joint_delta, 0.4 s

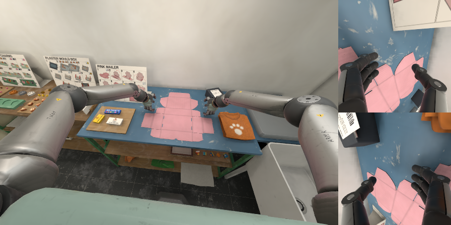R joints 85 27 -122 62 -25 -4 -63, 784 -219 884, 55 15 -82, -79 -21 -57, 81, tips 0 -52 145, 23 47 147, 0 47 147, -23 47 147. L joints 82 29 -113 63 -30 -7 -70, 779 209 887, 55 -15 -82, 79 -24 57, 77, tips 0 49 146, 23 -45 147, 0 -45 147, -23 -45 147. Torso joints 814. Base. Head 6 49. Camera 136 7 1537, 65 7 -76, 10 -99 0

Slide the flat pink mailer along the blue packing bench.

R492496500490507501498497t500503500i500501500m500501500r500501500 L494499499496507498498502t500499500i500498500m500498500r500498500 B500500500 E501500
